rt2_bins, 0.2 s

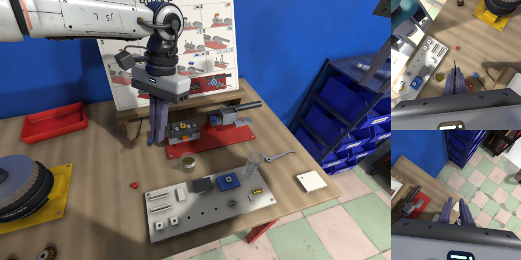R 452 -346 287, 19 -18 -97, -71 -70 0, 22. L 456 98 120, -27 15 -95, 52 85 -2, 4. Base. Head 0 48. Camera 148 0 483, 67 0 -74, 0 -100 0

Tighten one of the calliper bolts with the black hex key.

0 128 128 128 128 128 128 211 128 130 128 126 129 116 255 128 128 128 128 128
